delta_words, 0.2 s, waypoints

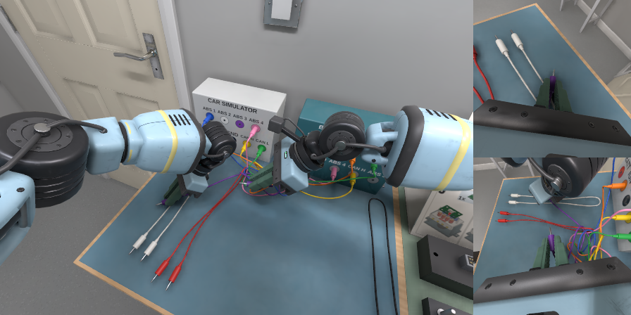R 43 404 316, -66 75 10, 14 -1 99, 11. L -175 499 338, -63 74 -24, -35 1 94, 11. Base. Head 0 46. Camera 516, 0 72 70, 100 0 0

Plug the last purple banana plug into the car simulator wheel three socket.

R right 2 up 8 away 2 cw 1 close 11 L left 1 up 6 away 5 tipaway 1 cw 1 close 11 B500500500
